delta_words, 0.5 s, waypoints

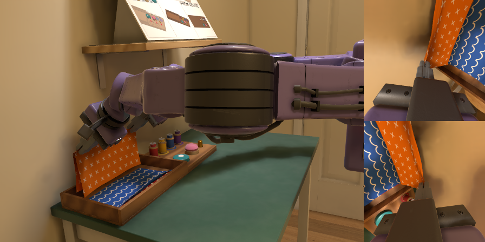R -153 228 867, -66 65 38, -56 -76 31, 2. L -248 228 701, -66 64 38, 56 76 -32, 2. Base. Camera 373, -1 24 97, 100 5 0

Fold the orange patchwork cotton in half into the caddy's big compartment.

R left 10 down 5 away 6 tipaway 0 close 2 L left 10 down 5 away 6 tipaway 0 close 2 B500500500
